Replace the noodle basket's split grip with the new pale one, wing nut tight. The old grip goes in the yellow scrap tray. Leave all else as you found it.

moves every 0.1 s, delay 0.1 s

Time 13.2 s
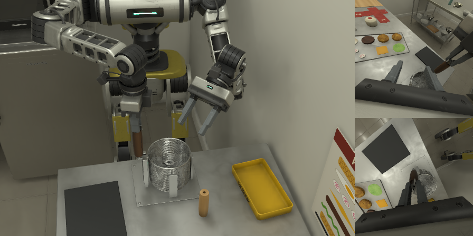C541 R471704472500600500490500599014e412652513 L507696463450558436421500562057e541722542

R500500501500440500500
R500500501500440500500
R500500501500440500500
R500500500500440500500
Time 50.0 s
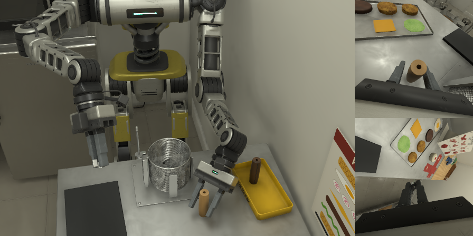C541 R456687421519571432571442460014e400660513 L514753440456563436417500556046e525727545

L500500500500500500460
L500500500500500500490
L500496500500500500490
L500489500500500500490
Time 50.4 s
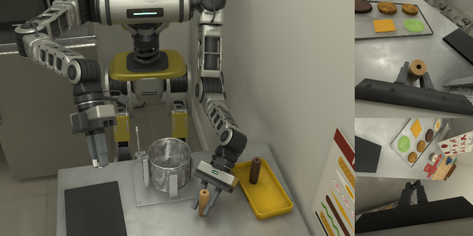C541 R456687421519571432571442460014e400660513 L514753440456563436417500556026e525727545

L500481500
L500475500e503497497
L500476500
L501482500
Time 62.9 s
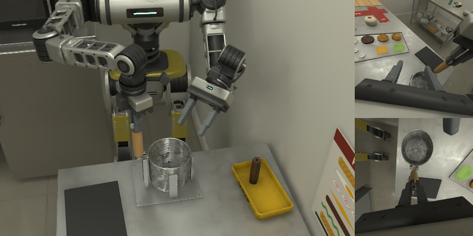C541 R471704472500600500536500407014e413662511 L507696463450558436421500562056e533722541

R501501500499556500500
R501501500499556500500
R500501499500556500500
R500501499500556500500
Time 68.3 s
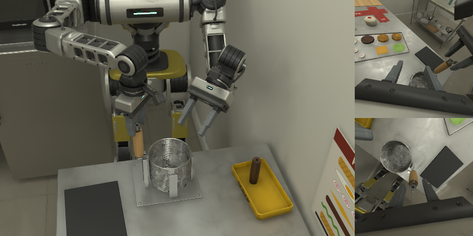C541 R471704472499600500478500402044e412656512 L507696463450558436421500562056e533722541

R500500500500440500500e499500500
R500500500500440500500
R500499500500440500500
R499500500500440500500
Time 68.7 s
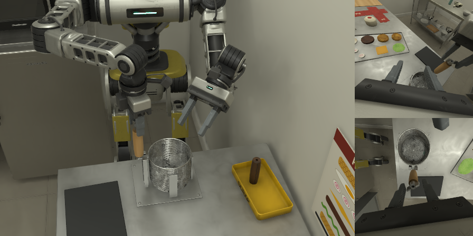C541 R471704472500600499563500422044e412657512 L507696463450558436421500562056e533722541

R500500500500441500500
R500500500500441500500
R501500500500440500500
R500500500500440500500
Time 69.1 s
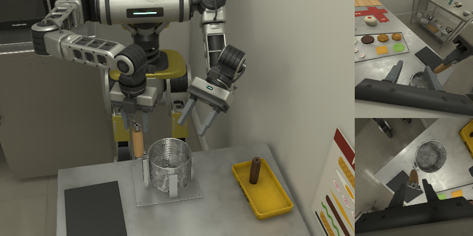C541 R471704472501600500600499500044e412658512 L507696463450558436421500562056e533722541

R500500500500440501500
R500500500500445501500
R500500500500457500500
R500500500500472500500
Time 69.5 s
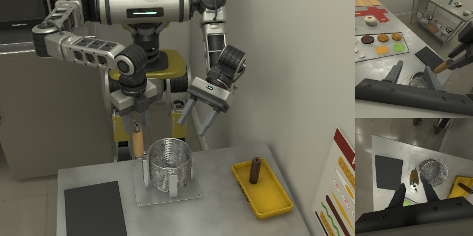C541 R471704472500600500571500571044e412659511 L507696463450558436421500562056e533722541

R500500500500487500500
hold
R500500500500500500500
hold
R500500500500500500460
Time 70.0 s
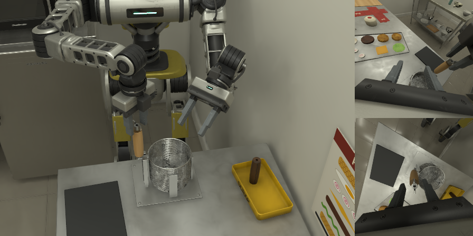C541 R471704472500600500562500578044e412659511 L507696463450558436421500562056e533722541

R500500500500500500460
R500500500500500500461
hold
R500500499500510500500
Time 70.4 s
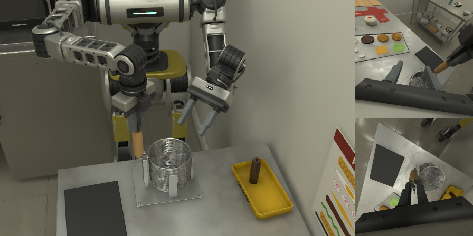C541 R472704472500600500562500579015e412659511 L507696463450558436421500562056e533722541

R500500499500533500500
R500500500500551500500
R500500500500558500500
R500500500500560500500e500494501
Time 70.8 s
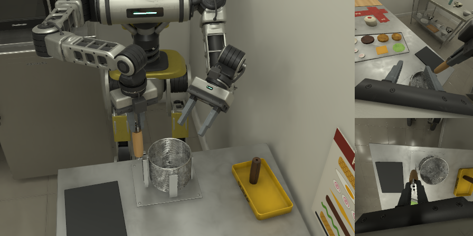C541 R471704472500600500597500525015e412659512 L507696463450558436421500562056e533722541

R500500500500560500500
R500500500499560500500
R500500500500560500500
R499500500500560500500
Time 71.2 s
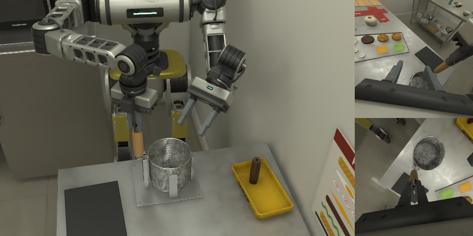C541 R471704472500600500580500440015e412657512 L507696463450558436421500562056e533722541

R500500500500560500500
R500500499499560500500
R500500499499560500500
R500501499499560500500
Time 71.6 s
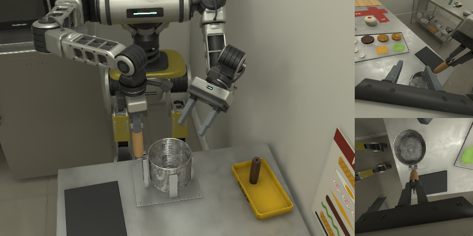C541 R471704472500600501503501400015e412656512 L507696463450558436421500562056e533722541

R500501499499560500500
R500501499499560500500
R500501499500560500500e500492502
R500501499500560500500
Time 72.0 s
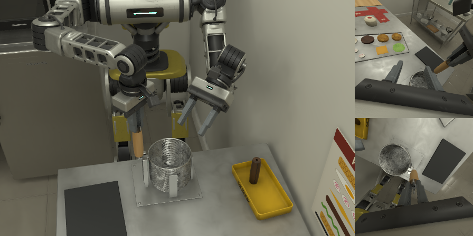C541 R471704472500600501424501435015e412654513 L507696463450558436421500562056e533722541

R500501499499561500500
R500501499499560500500
R500501499500560500500
R500500499500560500500
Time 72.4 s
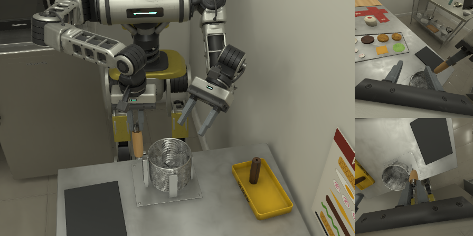C541 R471704472500600500402500519015e412652513 L507696463450558436421500562056e533722541

R500500499500560500500
R500500499500560500500
R500500499500560500500
R500500499499560500500
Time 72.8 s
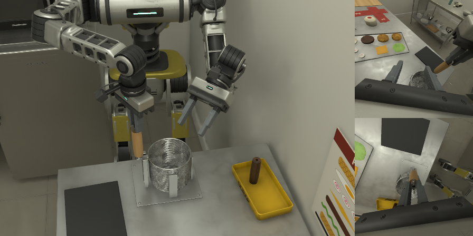C541 R471704472500600501454499589015e413650514 L507696463450558436421500562056e533722541

R500500500499560500500
R500500500499555500500
R501500499500543500500
R501500499500528500530
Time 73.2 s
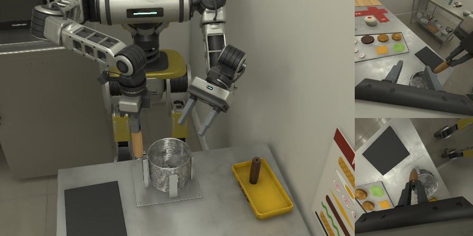C541 R471704472500600500530500595014e413647514 L507696463450558436421500562056e533722541

R500500500500513500500
R500500500499504500500
hold
R500500500500490500500
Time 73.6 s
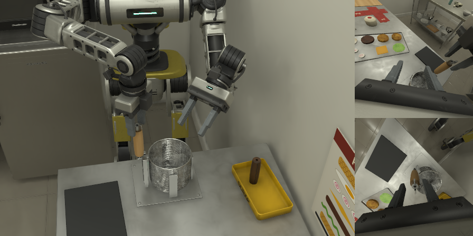C541 R471704472500600500542500591044e413647515 L507696463450558436421500562056e533722541

R500500500500467500500
R500501500500449500500
R500501500500441500500
R500500500500440500500
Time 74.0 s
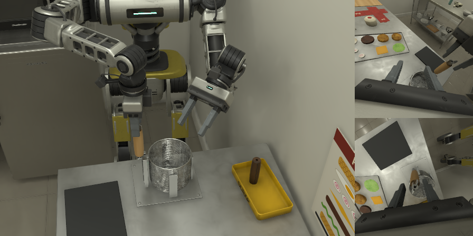C541 R471704472500600500478500597044e413649514 L507696463450558436421500562056e533722541

R500500500500440500500
R500500500500440500500
R499500500500440500500
R500500500500440500500
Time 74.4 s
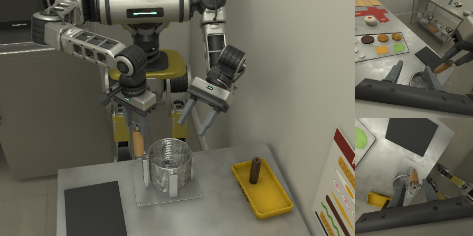C541 R471704472500600500410500543044e412652513 L507696463450558436421500562056e533722541

R500500500500440500500
R500500500500440500500e500501500
R500500500499440500500
R500500500499440500500
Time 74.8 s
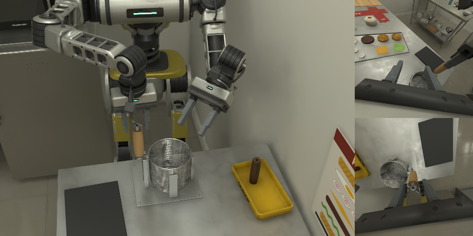C541 R471704472500600500410500456044e412653513 L507696463450558436421500562056e533722541

R500500500500440500500
R500500500500440500500
R500500500500441500500
R500500500500441500500
